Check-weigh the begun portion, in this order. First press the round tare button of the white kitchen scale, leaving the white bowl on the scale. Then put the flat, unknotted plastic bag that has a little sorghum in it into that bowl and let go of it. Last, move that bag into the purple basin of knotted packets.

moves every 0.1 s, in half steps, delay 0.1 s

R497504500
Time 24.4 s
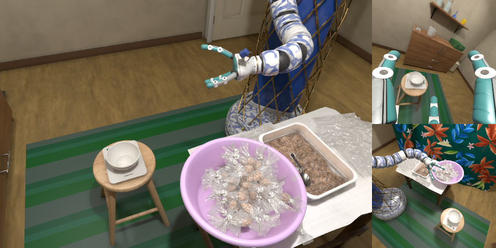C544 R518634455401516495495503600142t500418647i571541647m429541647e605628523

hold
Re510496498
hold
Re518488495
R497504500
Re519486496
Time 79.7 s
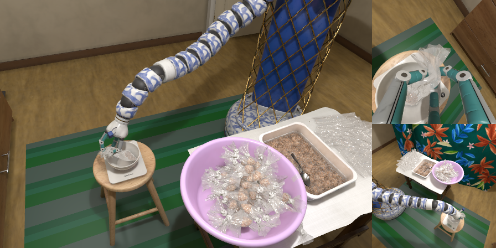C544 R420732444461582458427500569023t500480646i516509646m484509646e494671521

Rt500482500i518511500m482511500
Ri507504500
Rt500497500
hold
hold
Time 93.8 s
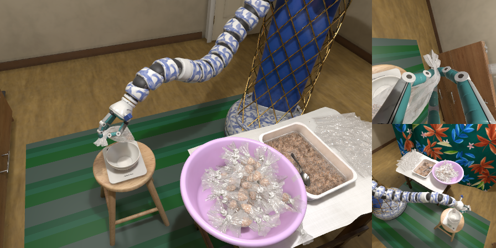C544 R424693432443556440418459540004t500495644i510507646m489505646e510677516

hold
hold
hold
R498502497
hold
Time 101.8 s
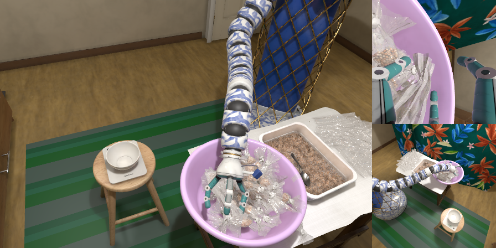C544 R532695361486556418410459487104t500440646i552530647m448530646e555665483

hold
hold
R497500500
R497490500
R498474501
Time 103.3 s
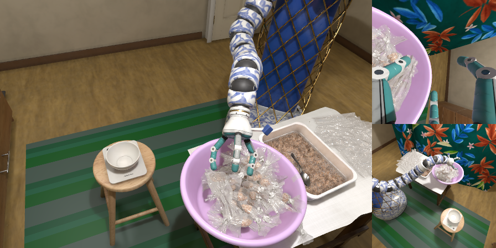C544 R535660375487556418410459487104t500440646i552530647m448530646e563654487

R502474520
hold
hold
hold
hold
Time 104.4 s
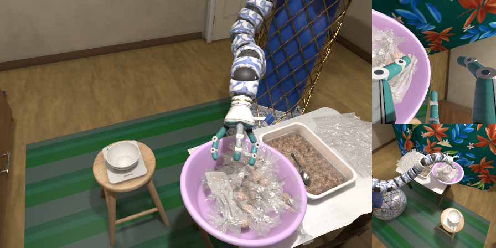C544 R535655378486556418410459487104t500440646i552530647m448530646e566652487

done
